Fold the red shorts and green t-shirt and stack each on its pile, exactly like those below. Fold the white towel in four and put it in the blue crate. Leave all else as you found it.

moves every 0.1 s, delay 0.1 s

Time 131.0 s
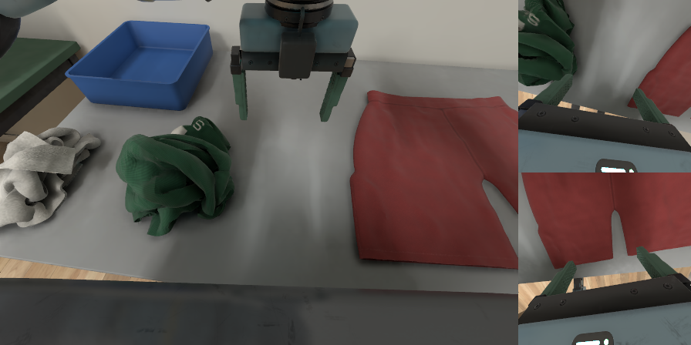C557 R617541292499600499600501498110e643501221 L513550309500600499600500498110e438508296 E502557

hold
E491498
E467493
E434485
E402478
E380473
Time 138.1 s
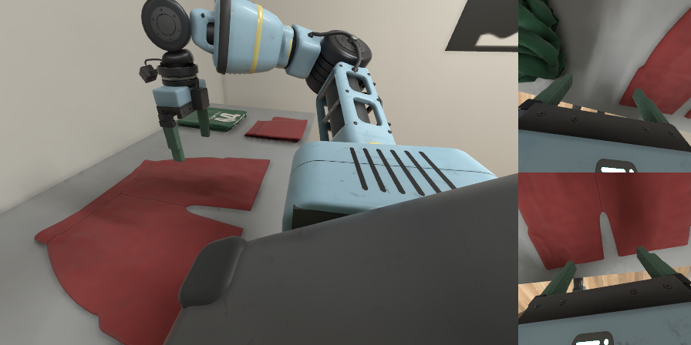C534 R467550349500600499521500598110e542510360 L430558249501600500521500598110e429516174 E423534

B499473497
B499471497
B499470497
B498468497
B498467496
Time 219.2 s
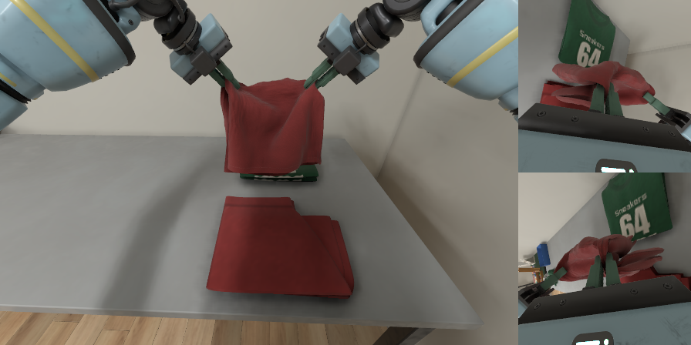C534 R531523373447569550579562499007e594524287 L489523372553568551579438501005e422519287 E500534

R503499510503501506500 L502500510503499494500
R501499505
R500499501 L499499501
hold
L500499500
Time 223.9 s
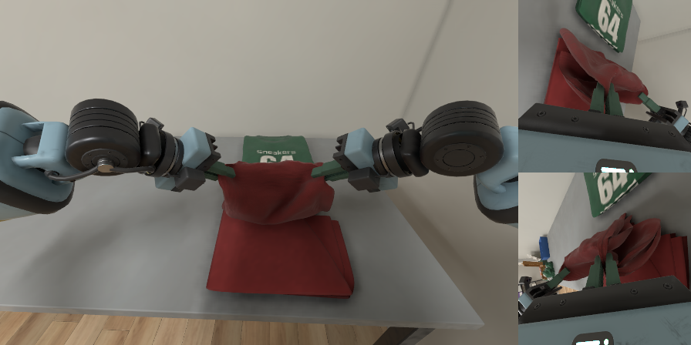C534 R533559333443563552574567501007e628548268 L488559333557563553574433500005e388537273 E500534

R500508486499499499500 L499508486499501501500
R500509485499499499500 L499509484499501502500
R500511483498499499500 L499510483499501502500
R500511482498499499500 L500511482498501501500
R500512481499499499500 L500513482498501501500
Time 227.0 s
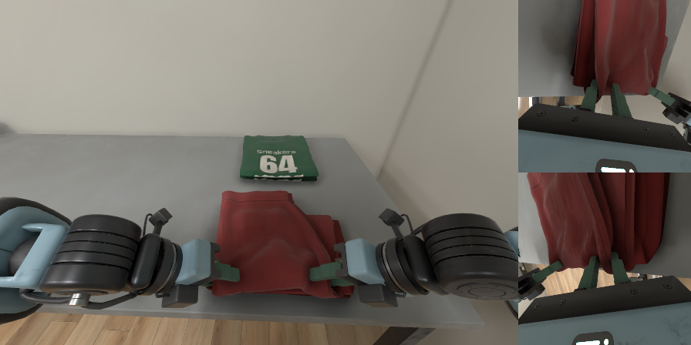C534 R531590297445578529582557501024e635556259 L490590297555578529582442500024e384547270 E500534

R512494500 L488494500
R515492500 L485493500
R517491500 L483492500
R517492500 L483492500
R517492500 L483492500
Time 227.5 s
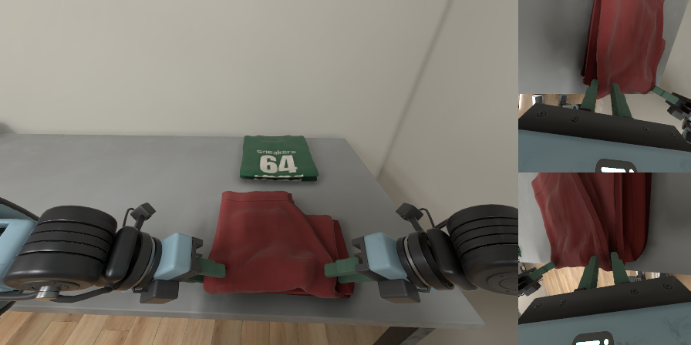C534 R538587297445578529582557501024e639553252 L483587297555578529582442500024e378545263 E500534

R516492500 L484492501
R513493500 L487493501
R511495501 L489495502500500501500
R509495508502500498500e502494497 L491496508502501502500
R507494517503499496503 L493496517505502504503
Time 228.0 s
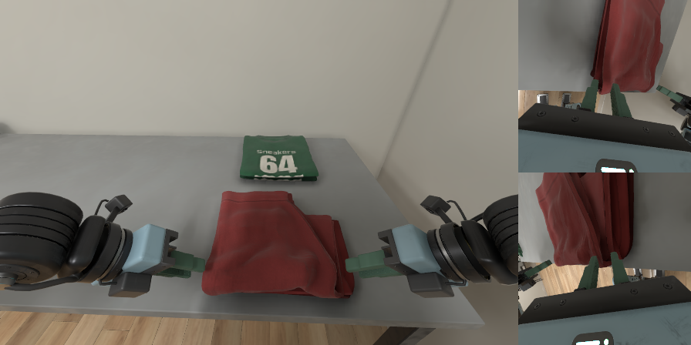C534 R546583297445578529582557501024e644550245 L475583297555578529582443500024e372544256 E500534

R507493524505498494500 L493496523506503505500e504493505
R508492528506498493500 L491495528507504506500
R509490531507498492500 L490494531509504507500
R510489533508498492504 L489493534510505507504
R511489536509498491500 L488493537510505508500
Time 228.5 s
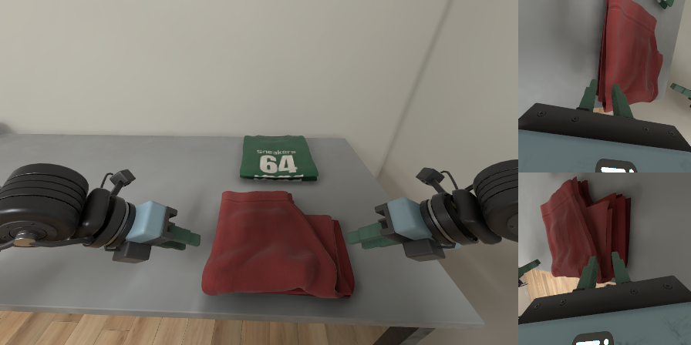C534 R550579310453581535588547509027e641548251 L470580310549579536587452488027e374541258 E500534

R511488538509497490500 L487493538511505508500
R511487539509497490500e490493516 L488492539511505508500e506494508
R512487539510497491505e489492515 L487491540511505509505
R512487539510497491500e490494514 L487491539511505509500
R512488538509498491500e489495515 L488492538511505508500
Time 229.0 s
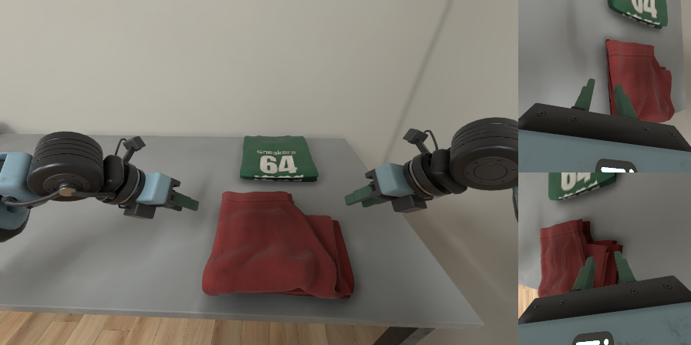C534 R556572332464581547593529521036e635546260 L463576331541578547591470470036e377539263 E500534

R511488537509498491500e489495514 L488493537511505508500
R510488535508497491503 L489492535510505507503
R510489532508498492500 L490492532509505507500
R509491528507498493500 L491494529509504506500
R507492524506498494500 L493495524508503505500
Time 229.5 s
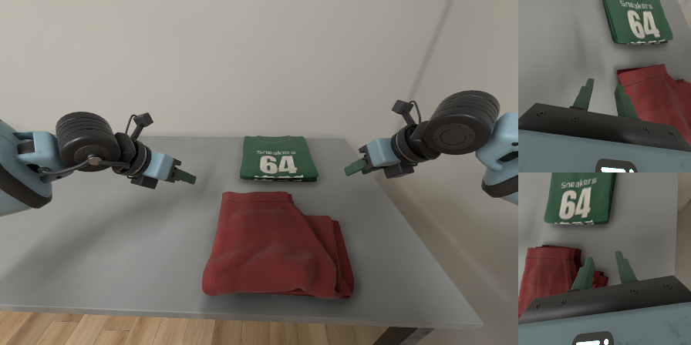C534 R562566352475577558595509529039e629544267 L457572351535574558590491457039e382538267 E500534

R505493519505499495500 L494496519506502504500
R504495511503500497500 L496497511503501503500
hold
R500500500
hold
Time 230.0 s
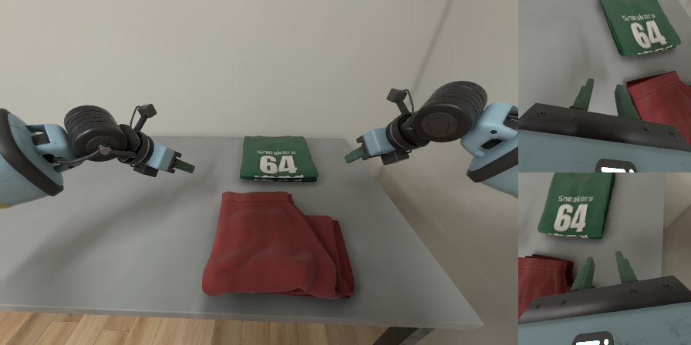C534 R564563360479574563595500531039e626543270 L454570360533571563588501453039e384538269 E500534

hold
hold
R498497493498499499503 L497496493497500501503
R497494485496497498500 L494492486495501502500
R495491480494496497500 L493488481493501504500
R495490477493496497500 L492486477492500505500
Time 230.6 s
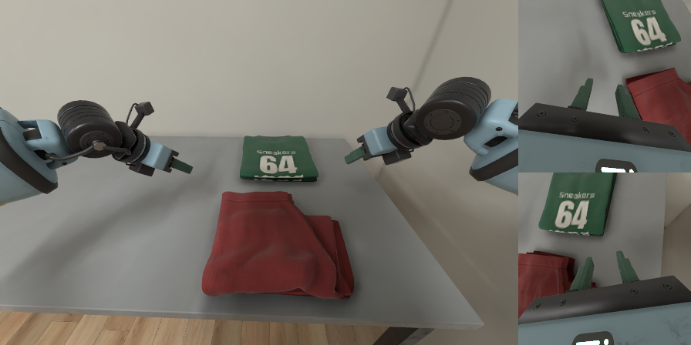C534 R563562357479576561594499533042e626542270 L453569357532574560588500453042e383537268 E500534

R494488474492495497500e500485499 L491485474491500505500
R494488472491495496503 L489484472489501506503
R493487470491494495500 L488482470488501506500
R492487469490494495500 L488481469488500507500
R493486469490494495500 L488481469488500507500e500481494
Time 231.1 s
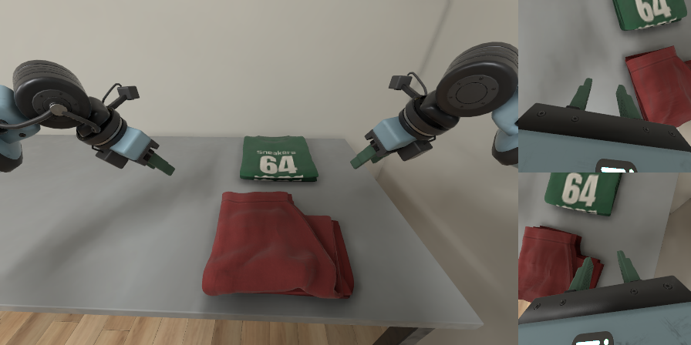C534 R560555341481587545590498543045e626534270 L447559340523587543588500452045e381528264 E500534

R493486469490494496503 L488481469489501507503
R494486469490494496500 L488481469489501506500
R494486470491495496500e495484501 L489481471489500506500
R494488473492495496500e494486502 L490484474489500506500
R495489476492495496500e494490503 L491485476491501505500
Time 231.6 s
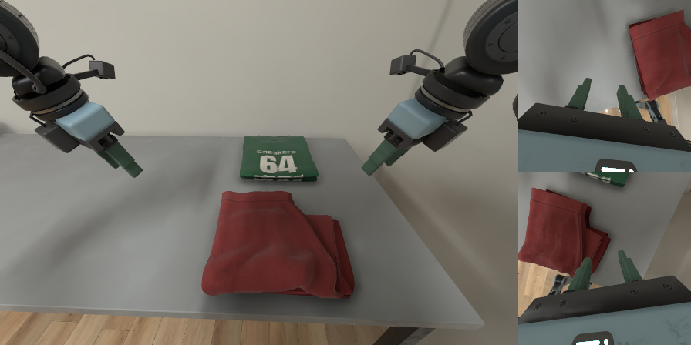C534 R557547325484595528585499552048e624529270 L441549325514596525587501451048e380521262 E500534

R496491480493496497500e495491502 L492487480492501504500
R496493484495497498503e497488499 L493490484494500503503
R498496491 L497495491496500502500
R500498497499500499500 L499498497
hold
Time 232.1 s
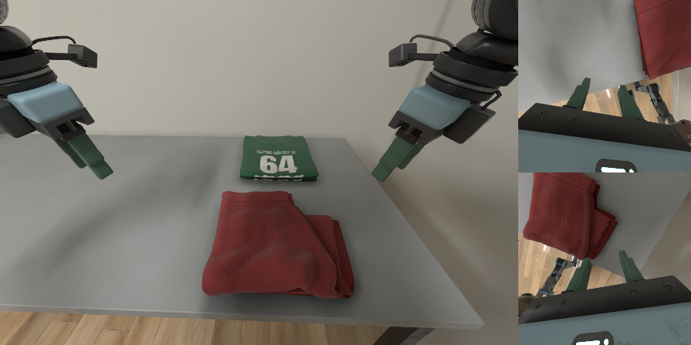C534 R555543315488598518582500558051e622523271 L438543315507599512587500450051e381517260 E500534

hold
hold
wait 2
B500501500
B500503500
R499500500 B501504500
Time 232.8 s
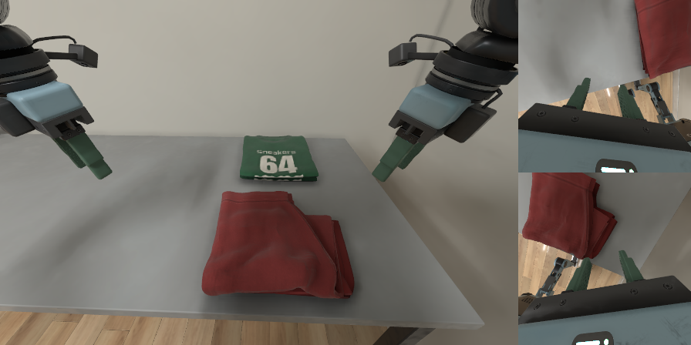C534 R555543315488598517582500557051e622523271 L437542315507599512587500450051e381517260 E500534

B501505500
B501506500
B501507500
B501508500
B501509500
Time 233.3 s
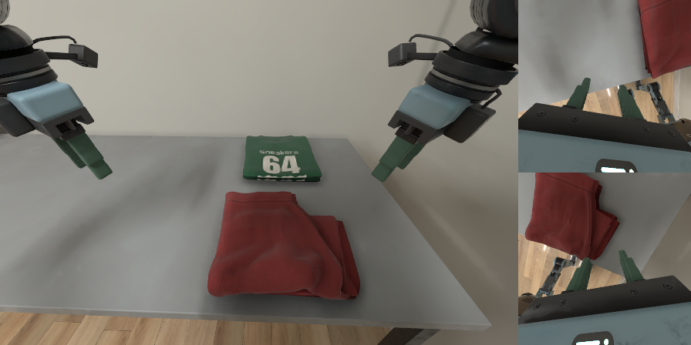C534 R555543315488598517582500557051e621523271 L437542315507599512587500450051e380517261 E500534

B502510500
B502512499
B502513499
B502514500
R500500500 B502515500
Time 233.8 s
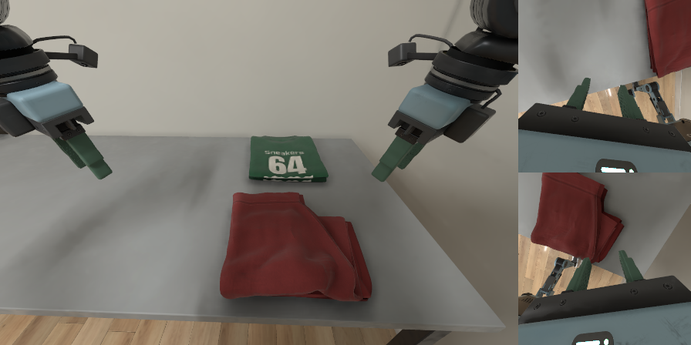C534 R555543315488598517582500557051e622523271 L437543315507599512587500450051e381517260 E500534

B503516500
B503517500
B503519500
B503520499
B503521499
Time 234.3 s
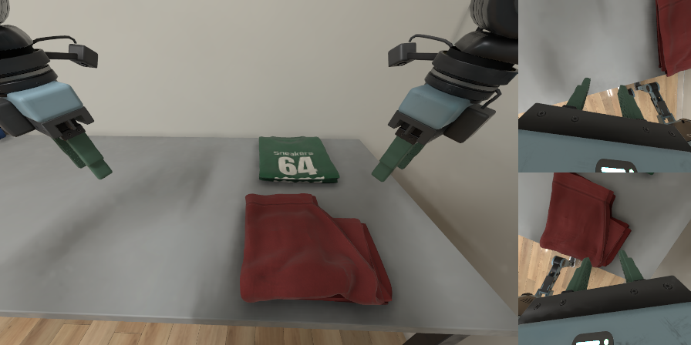C534 R555543315488598517582500557051e622523271 L437542315507599512587500450051e381517260 E500534

B503521500
B503522500
B504523499
B504525499
B504526500
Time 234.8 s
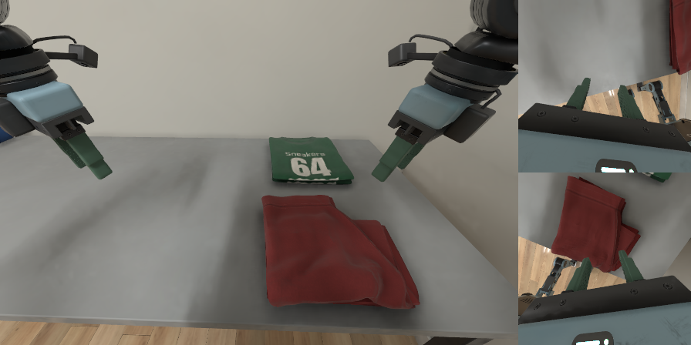C534 R555543315488598517582500557051e620523271 L437542315507599512587500450051e379517261 E500534

B504526500
B504527499
B504528499
B504529500
B504530500
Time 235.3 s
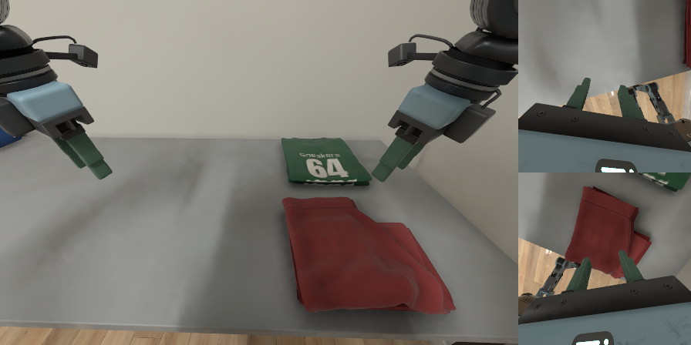C534 R555543315488598517582500557051e620523271 L437542315507599512587500450051e379517261 E500534

B505531499
B505531499
B505532499
B505533500
B505534500
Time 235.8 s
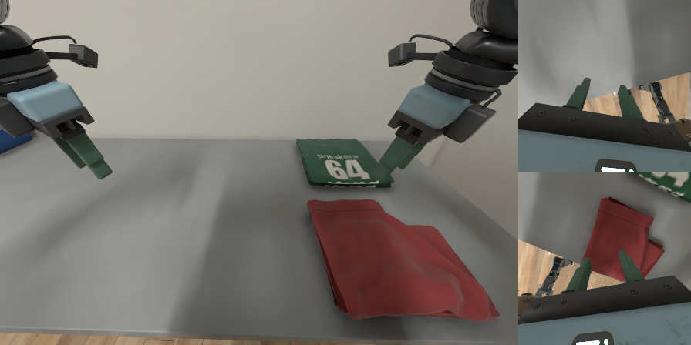C534 R555543315488598517582500557051e620523271 L437542315507599512587500450051e379517261 E500534

B505534499
B506535499
B506535499
B505536499
B505537500
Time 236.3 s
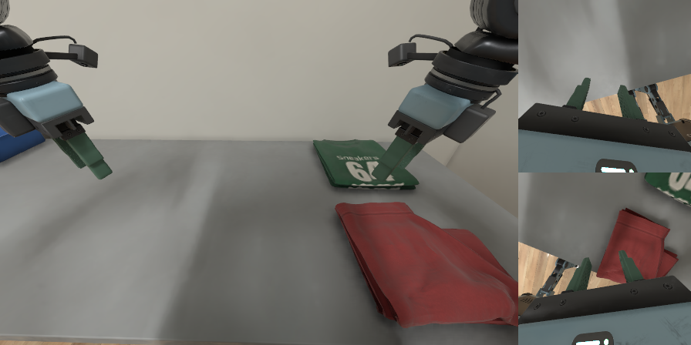C534 R555543315488598517582500557051e622523271 L437542315507599512587500450051e381517260 E500534

L500500499 B506537500
B506537499
B506538499
B506539499
B506539499
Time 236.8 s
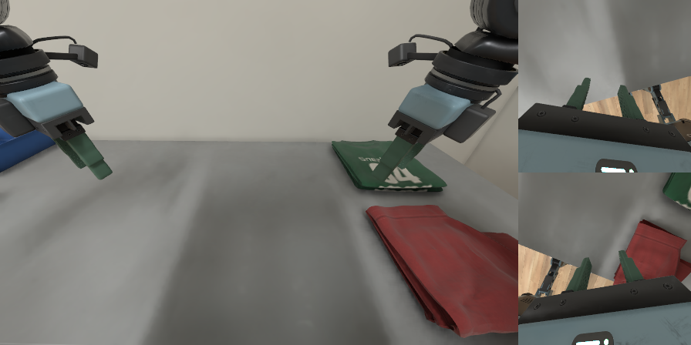C534 R555543315488598517582500557051e622523271 L438543315507599512587500450051e381517260 E500534

B506539499
B506539500
B506540500
B506540499
B506540499
